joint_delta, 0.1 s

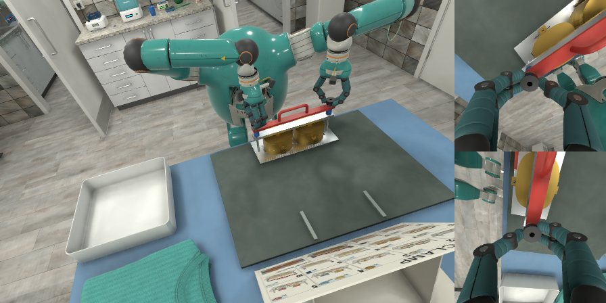R joints 145 50 -90 109 120 -81 62, 398 -10 165, 3 0 -100, 92 40 3, 19, tips 0 -18 144, 12 19 146, -12 19 147. L joints 136 97 -84 131 -60 93 -55, 352 256 165, -1 -1 -100, -47 -88 2, 20, tips 0 20 145, 12 -17 146, -12 -17 146. Torso joints 399. Base. Camera 1050 -49 686, -71 -8 -70, 6 98 -18

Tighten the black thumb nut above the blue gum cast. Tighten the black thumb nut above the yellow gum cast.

R536492450494526526754485t500528485i500476490m500474489 L473502527502499502221485t500469484i500522490m500524489 T501 B500500500
